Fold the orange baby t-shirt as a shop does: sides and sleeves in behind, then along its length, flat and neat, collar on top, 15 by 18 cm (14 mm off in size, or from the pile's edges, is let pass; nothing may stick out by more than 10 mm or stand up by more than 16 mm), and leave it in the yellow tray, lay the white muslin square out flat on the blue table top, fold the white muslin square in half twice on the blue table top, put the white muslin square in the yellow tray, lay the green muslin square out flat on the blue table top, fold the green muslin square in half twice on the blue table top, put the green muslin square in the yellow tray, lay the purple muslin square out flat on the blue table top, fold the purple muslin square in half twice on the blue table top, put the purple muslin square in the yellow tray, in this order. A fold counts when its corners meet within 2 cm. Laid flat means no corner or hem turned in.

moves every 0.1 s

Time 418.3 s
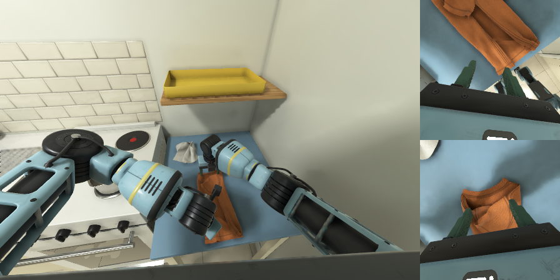C540 R500652363498600507599501514076e551590301 L496636302507595529568517429056e424557306 E497540

R500507500499500500500 L492498498501517502500
R500507500 L492498498501516502496
R500506500 L492499498501515503500
R500507499 L493498498501514503497
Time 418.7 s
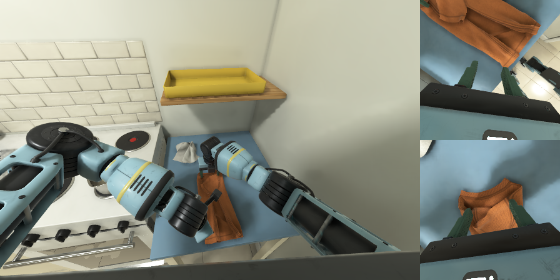C540 R500655363498600506599501514076e550590301 L493636301510595529548520415049e420553306 E497540

R500506500 L493498499501514502500
R500506500500500500497 L493499498500513502497
R500505500 L494499498500512502500
R500505500 L495499498501511502500e497490499
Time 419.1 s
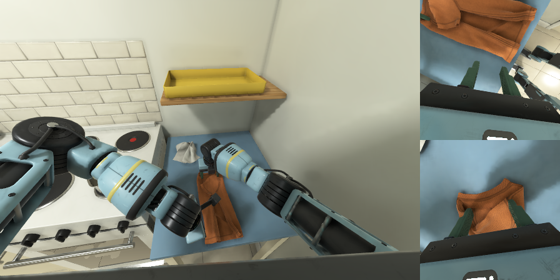C540 R500658363498600506599502514073e549590300 L490635300513595527530522407043e417549305 E497540

R500504500 L495499499501510502500e498490499
R500504500 L496498499500509501497
R500504500 L496500498500507501500
R500503500 L497499499501506501500
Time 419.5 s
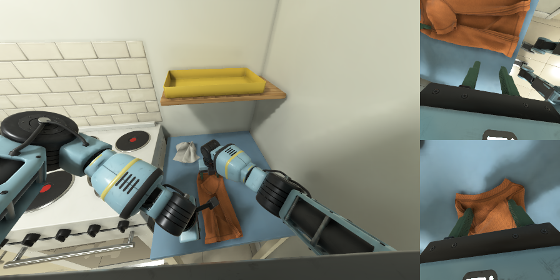C540 R500659364498600506599501514073e548590300 L488635299514595526517524404040e416546305 E497540

R500502500501500500503 L498499500500504501500
R500502500500500500503
L500501501500500500500
R501502500500501500497
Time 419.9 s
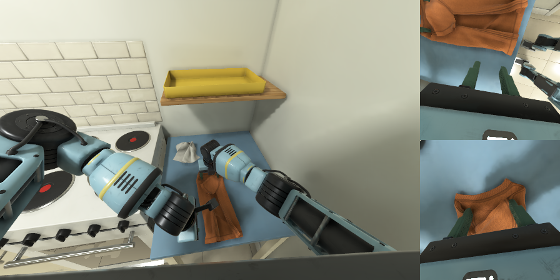C540 R500660364498600506599501514076e547590300 L488634299514596526513524404040e415545305 E497540

L500500500
R501502500500500500490
hold
R500502500500500501510
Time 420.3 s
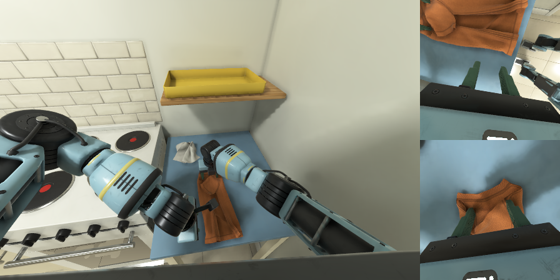C540 R500660364498600507599501514065e548590300 L488635299514595526513524404040e416545305 E497540

hold
R501502500500500500500
R501502500
R500502500500500500503
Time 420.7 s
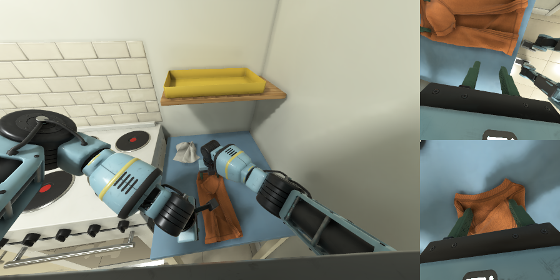C540 R500660364498600507599502514075e548591300 L488635299514595526513524404040e416545305 E497540

hold
R500502500500500500504
R499502500
R498502500500500500505
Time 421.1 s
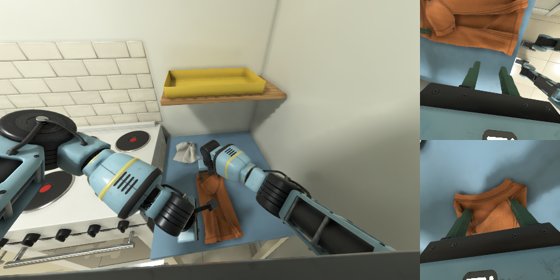C540 R500660364498600507599501514081e547591300 L488635299514595526513524404040e416545305 E497540

hold
R499502500500501500504
R498502500
R499502500500500500504
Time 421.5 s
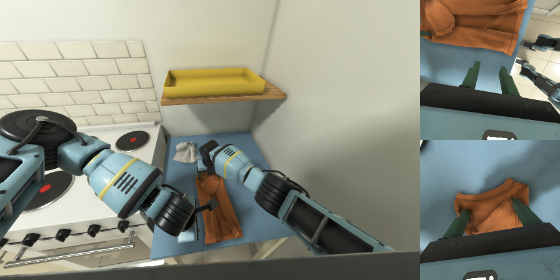C540 R499660364498600507599501513090e546590300 L488635299514595526513524404040e416545305 E497540

R498502499
hold
hold
hold
hold
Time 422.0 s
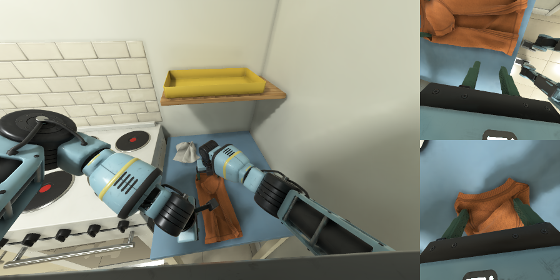C540 R498660363498600507599501513093e546590300 L488634299514595526513524404040e416545305 E497540

R499495500
R499489499499500501497
R500485499
R501484497500500500493
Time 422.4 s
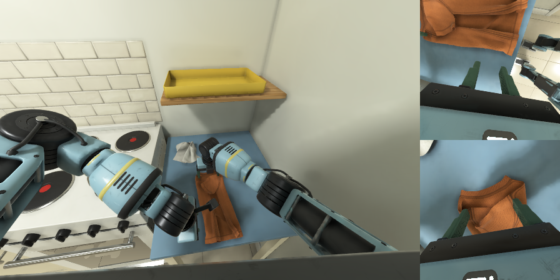C540 R498655363497600507599502513084e548590300 L488634299514595526513524404040e416545305 E497540

R501485489500500500495
R503487480500500500494e525510498
R505491473e528513496
R506495470500500500487
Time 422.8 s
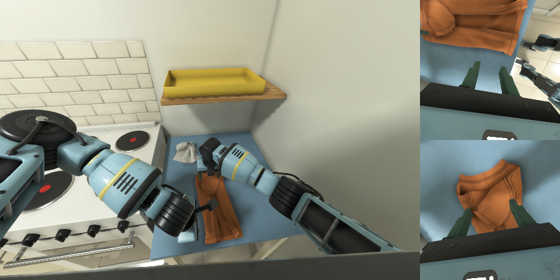C540 R499650355498600507599501513077e558594299 L488634299514595526513524404040e416545305 E497540

R506499468
R507501468499500500495
R508503469
R508505470
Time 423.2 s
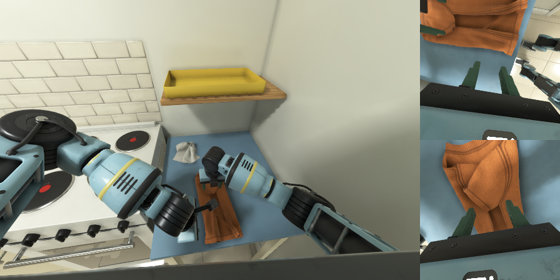C540 R503650340498600507599501514063e567600295 L488634299514595526513524404040e416545305 E497540

R506507474
R504510478
R503515485
R501518491
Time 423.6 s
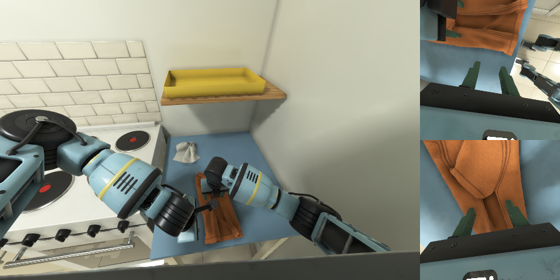C540 R505655332498600507599502513063e572605290 L488634299514595526513524404040e416545305 E497540

R501517495
R500514498
R500509500
hold
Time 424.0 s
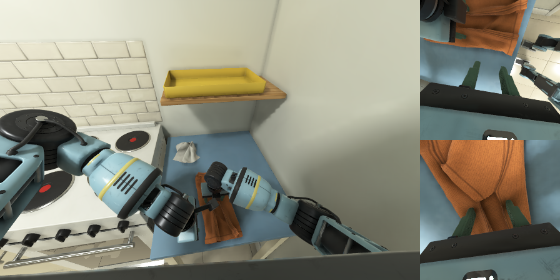C540 R505660331498600507599501513064e572607288 L488634299514595526513524404040e416545305 E497540

R500502500500500501497
R500502500500500501496
hold
R500502500500500500503
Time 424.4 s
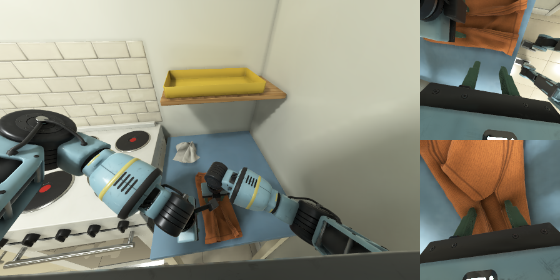C540 R505660331497600507599502513060e572607288 L488634299514595526513524404040e416545305 E497540

hold
hold
hold
hold
R499502500500500500503
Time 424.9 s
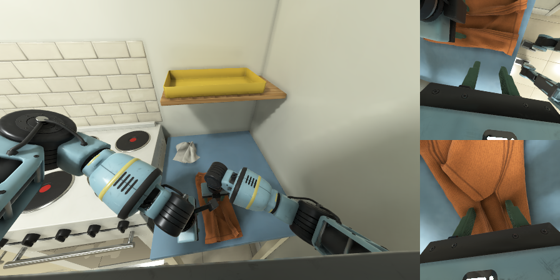C540 R505660331498600507599501513065e572607288 L488634299514595526513524404040e416545305 E497540

R499502500500500500506
R499501500
R499501500500500501504
R498502500
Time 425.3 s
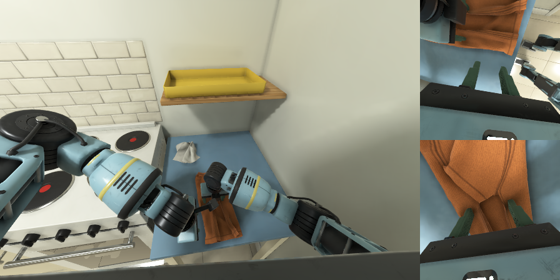C540 R504660331498600507599501513072e572607288 L488634299514595526513524404040e416545305 E497540

R498502500500500500503
hold
R498502500499500500503
hold
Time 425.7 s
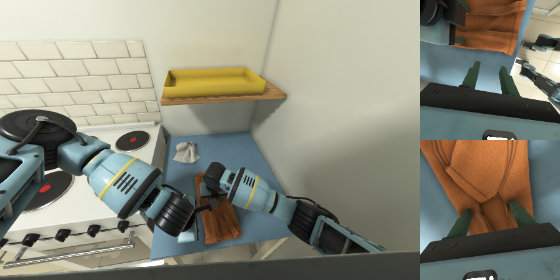C540 R503660331498600507599501513078e571607288 L488634299514595526513524404040e416545305 E497540

hold
R499501499
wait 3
R501502499
R503502499500501501500
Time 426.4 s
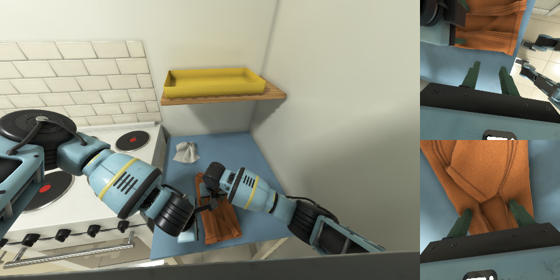C540 R503660331498600507599501513078e571607288 L488634299514595526513524404040e416545305 E497540

R505502498500502501500
R507502498500503500500
R508502498500503500500
R509502498500503500500
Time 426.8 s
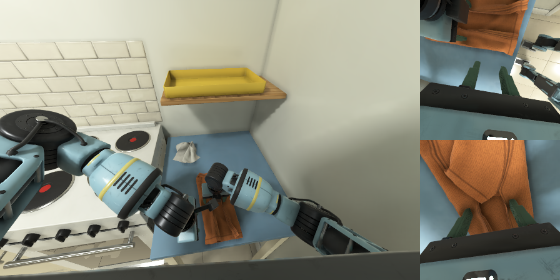C540 R505660330498600507599501510078e573608287 L488634299514595526513524404040e416545305 E497540

R509502498499503500500
R508502498499503500500e508499499
R507502498
R505502498500501500500
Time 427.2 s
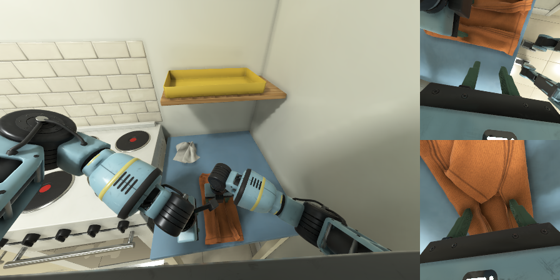C540 R509660330498600507600501507078e576608287 L488634299514595526513524404040e416545305 E497540

R503502499
hold
hold
R502494500
R502487500
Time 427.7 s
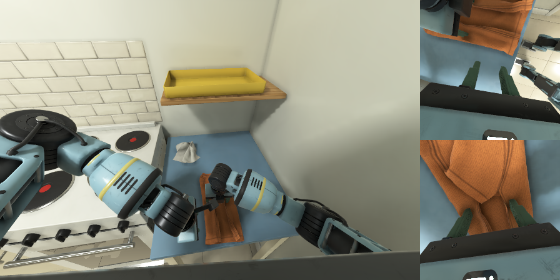C540 R509659329498600507600501506078e577608287 L488635299514595526513524404040e416545305 E497540

R501481501
R501480502500500500495
R502479507501498500500
R504479513501496500491
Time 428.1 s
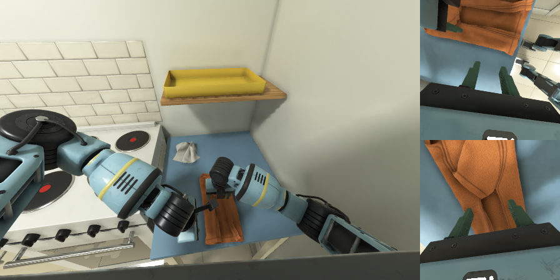C540 R510650331498600508600501507073e577605289 L488634299514595526513524404040e416545305 E497540

R507480521502493500500
R510483527502491499491
R511487531502490499500
R511491532503490499494
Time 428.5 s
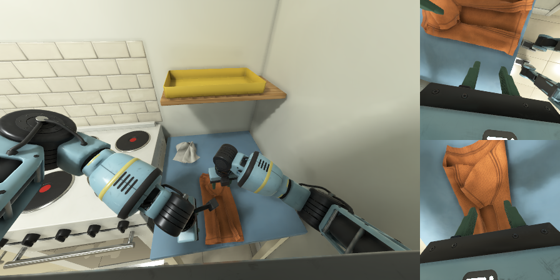C540 R513643341498599510598500519056e578599294 L488634299514595526513524404040e416545305 E497540

R510494529503491499500
R509497524503492499500
R505499514
R502500505
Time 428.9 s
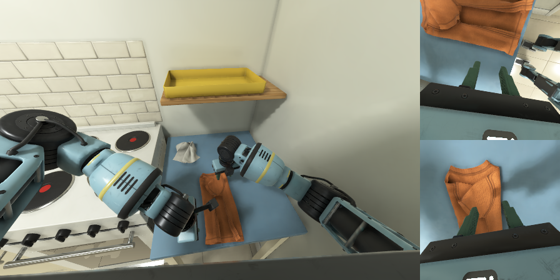C540 R517641351498599513595498530050e579595297 L488634299514595526513524404040e416545305 E497540

hold
hold
R500500499500499500500
Re496508495
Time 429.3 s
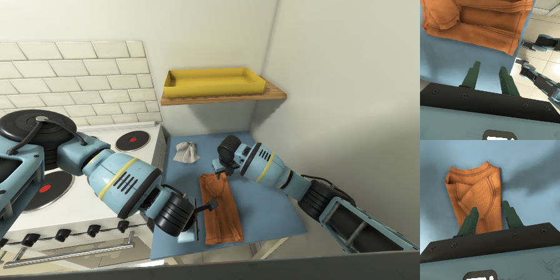C540 R517641351498599514595498530050e579595297 L488634299514595526513524404040e416545305 E497540

Re489517490
R499501499e484522486
Re481521485
Re480520485
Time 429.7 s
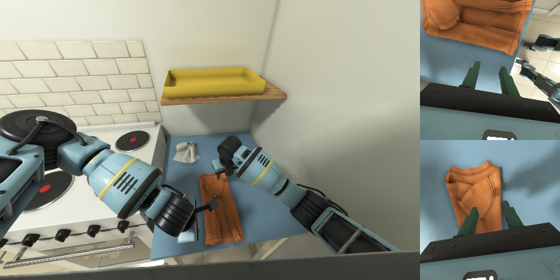C540 R517641351497599514595498531050e573603292 L488634299514595526513524404040e416545305 E497540

R500501500e479518485
R500502499e477517485
Re476514485
Re475512486
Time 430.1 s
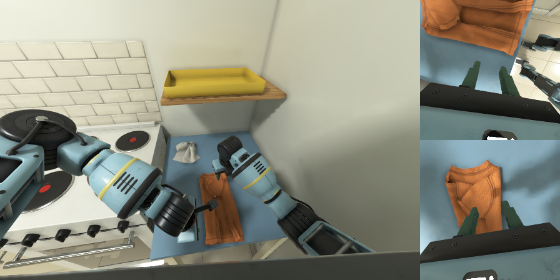C540 R517641351497599514595498531050e563610285 L488634299514595526513524404040e416545305 E497540

Re475510487
hold
hold
hold
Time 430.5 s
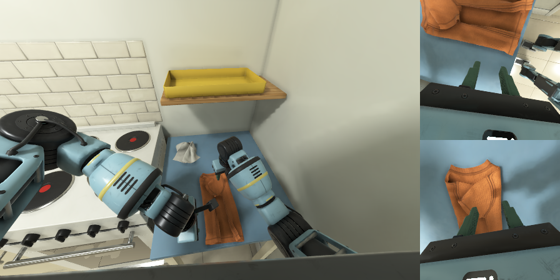C540 R517641351497599514595498530050e557613282 L488634299514595526513524404040e416545305 E497540

hold
hold
R501500501500499499500 L501500502
R501500501500498499500 L503500504
R502500502500497499500 L504500505500500501500
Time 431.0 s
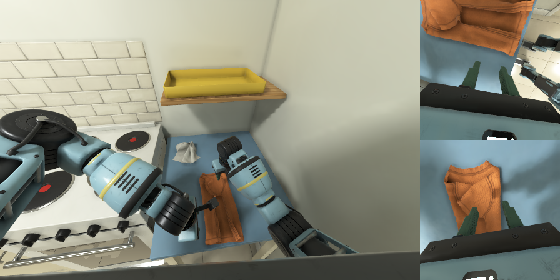C540 R517641352498599514595497532050e557612282 L488634300514595526513524404040e416545305 E497540

R502501503500496499497 L504500505
R502500503500495499500 L504500506
R502500503500495498500 L504500506
R502500503500495498500 L504500507500500501500
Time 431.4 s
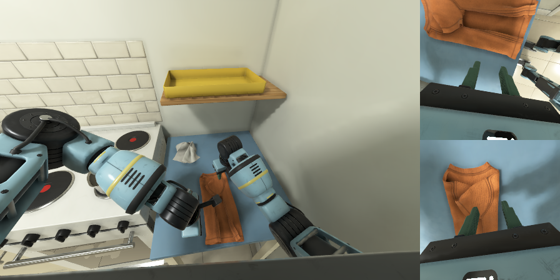C540 R518641353499599514592495538047e558611284 L490634302513596526513524404040e418545305 E497540

R502500503500495499500 L505500507
R502500504500495499500 L505500508499499501500
R502500504501494498500 L505500509499499501497
R502500504501493498500 L505500510
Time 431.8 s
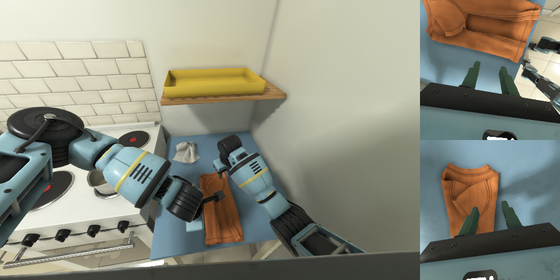C540 R519641354500599514590493544047e559610285 L492634305512596525513524404040e420544306 E497540

R502500504500493499497 L505500510
R502500504500493499497 L505500510
R502500504500492499500 L505500511500500501500e507496501
R502500505500492499500 L505500512499500501500
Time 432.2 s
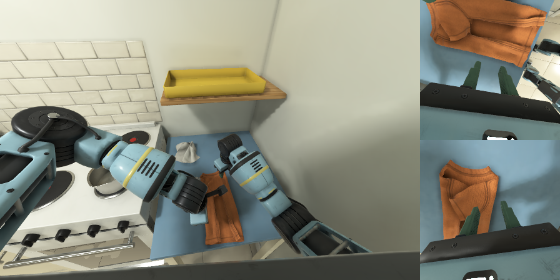C540 R520641356501599514584491554044e560609287 L494634310511596525513524404037e422544306 E497540

R502500505500492499500 L505500512
R502501504500491499500 L504501512
R501501505500490499500 L504500513500500501500
R501500505500490499497 L504500514499500501500
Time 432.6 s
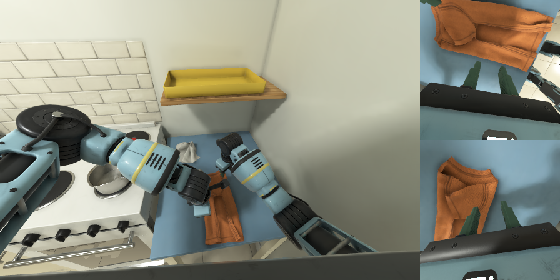C540 R521642358501599515575490565044e562607288 L496635316510597524513523404037e424544306 E497540

R501500505500490499500 L503500514
R501500505500490499500 L502501514
R500500505500489499500 L501500515
R500500504500489500500 L500500515499499500500
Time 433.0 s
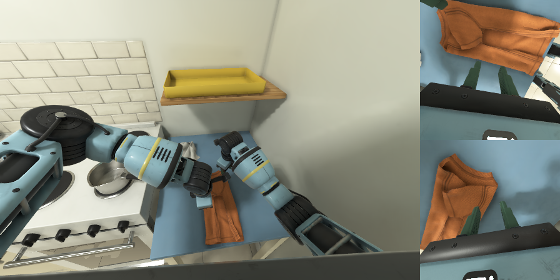C540 R521641360500599514565489575041e563605290 L497635321510597523513522403037e425544307 E497540

R500501504499489500500 L499500516
R499501505499488500497 L499501516499500500500
R498500505500487500500 L498501516e502499500
R499501505500486501500 L498502517499500500500
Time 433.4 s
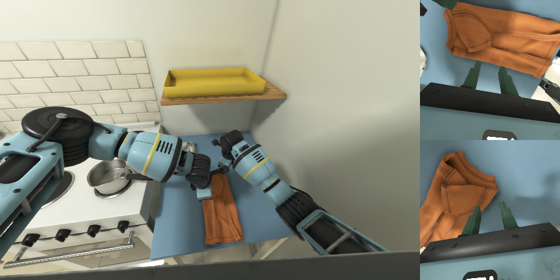C540 R520642362498599513549489587038e564603292 L497635329509597522514520403037e425544307 E497540

R498502504500484502500 L498503518499500500500
R498502504500483502500 L497506519
R498502505500482503500 L497506520499500499497
R497502505500482503500 L497506520498500499500
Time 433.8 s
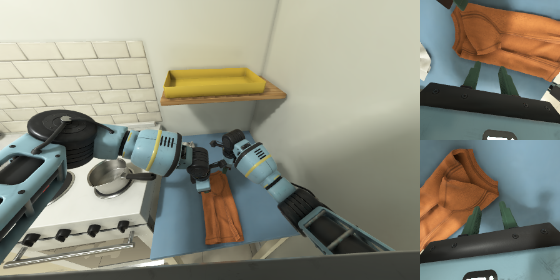C540 R520643364493599512529490595038e565601294 L496637336509597520513519403037e426547307 E497540

R497503504501483503497 L497507520
R496503503501483504500 L497508519498500500500
R497503503500484504500 L497508519498500499500
R497503503500486503500 L498508518
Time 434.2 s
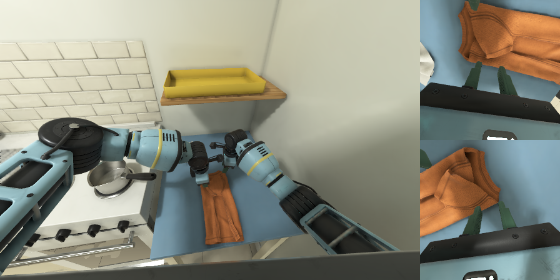C540 R518644366485598510504491599035e566600295 L494640344510598517514515402034e427552307 E497540

R497503504500489503500 L498507517499500499500
R497504503500491502500 L498508516498500499500e507508501
R497504503500493502500 L498507515
R497504502499496502500 L498507514499500500500
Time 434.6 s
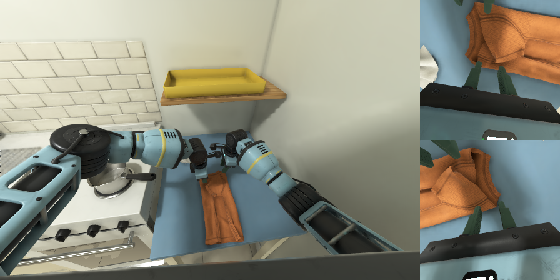C540 R517645367480598507488491599035e566598296 L494643352512598514514513402034e429556307 E497540

R498502503499499501497 L498506513499500499500
R498503503499500501497 L498506511499500499500
R497504503499500501500 L498506510499500499500
R497504502 L498505510499500499500
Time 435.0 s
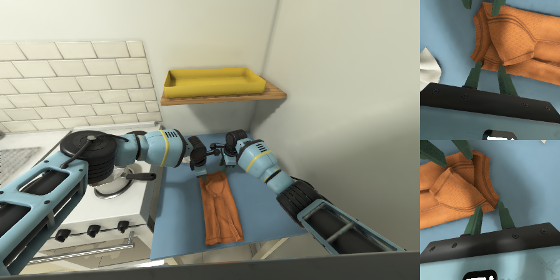C540 R516647368478597505486492599032e564597297 L493645357513598513514511402034e431560306 E497540

R497504502 L498506509499500499500
R498504502499500501500 L499506508499500498500
R498504502 L499505508499500498500
R497504502 L498505508
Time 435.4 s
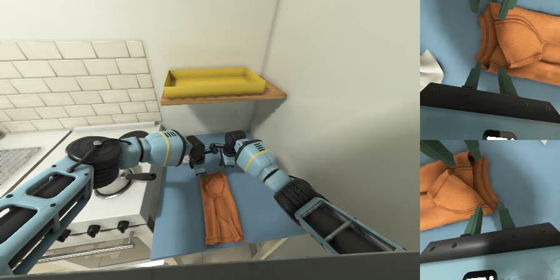C540 R515649369476597503486493599032e562596298 L492648361515598511514508401034e433564306 E497540

R497504502 L498505507499500499497
R498503502499500500500 L498505506
R498504501 L499505506499500498500
R497503501 L499504505
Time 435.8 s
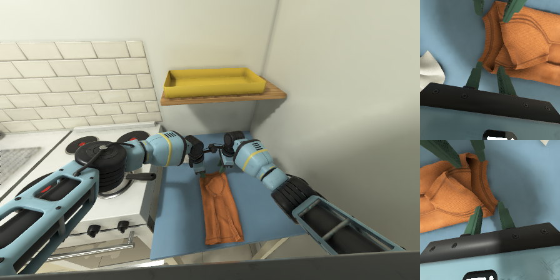C540 R514650370476597502486494599032e560595299 L491650364517598509514507401031e435567305 E497540

R498503501 L499504504
R498503501500500501500 L499503504500500499500
R499503501 L499503504
R499502501 L499503504499500499500
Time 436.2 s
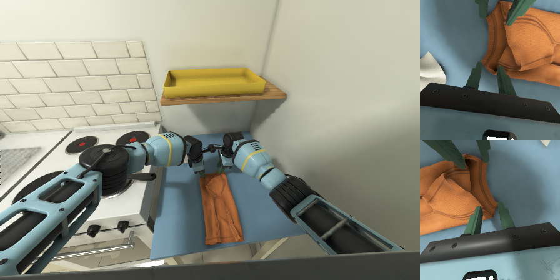C540 R513652370476597502486494599032e559594299 L491652366519598509514506401031e437569305 E497540

R498502501 L500502503
R499502500499500500500 L500502501500500499500
L500501500
hold
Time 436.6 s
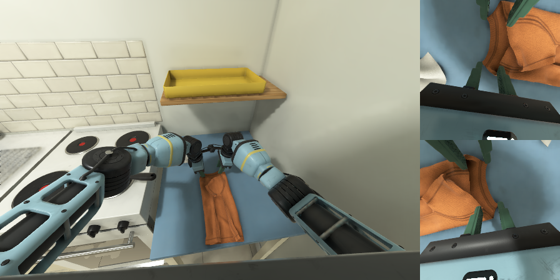C540 R512652371475597502486495599032e558593300 L491652366520598508514505401031e438570304 E497540

R500500500
hold
Re495502498
R499500500e491504496
Re490505495
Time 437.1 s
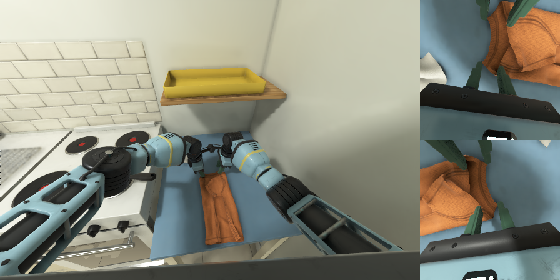C540 R512652371475597502486495599032e556594299 L491652366520598508514505401031e438570305 E497540

Re490505495 L500500500
hold
Re495502498
hold
